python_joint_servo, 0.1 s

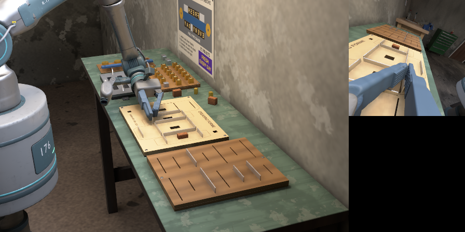R joints -56 65 98 -54 79 -19, 427 229 28, 38 -86 -35, -90 -42 6, 1. Torso joints 268. Base. Camera 681 -1115 651, -12 90 -42, 99 12 -3
arm.servo_j([-0.969, 1.131, 1.709, -0.945, 1.376, -0.326])
arm.gripper.move(0.001)
torso.move(0.268)
base.move(0.000, 0.000, 0.000)

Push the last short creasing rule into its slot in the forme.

arm.servo_j([-0.964, 1.132, 1.707, -0.951, 1.371, -0.326])
arm.gripper.move(0.000)
